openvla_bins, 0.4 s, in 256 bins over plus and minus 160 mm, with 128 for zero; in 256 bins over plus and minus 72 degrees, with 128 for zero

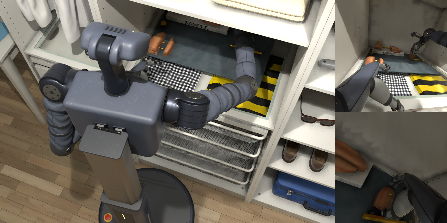R 357 -358 1821, 4 51 86, 55 -73 40, 70, tips 15 4 124, 24 89 125, 6 89 125, -10 40 66, -22 39 60. L -41 -152 1701, 81 33 49, -17 93 -34, 96, tips 15 12 123, 24 -105 124, 6 -106 125, -10 -40 66, -22 -39 60. Base. Camera 2424, -4 -50 -86

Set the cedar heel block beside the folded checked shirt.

129 134 138 128 128 128 129 128 133 128 128 124 128 128 123 128 128 128 128 128 128 128 128 128 128 128 128 128 255 128 128 128 128 128 128 128 128 128 128 128 128 128 128 128 128 128 128
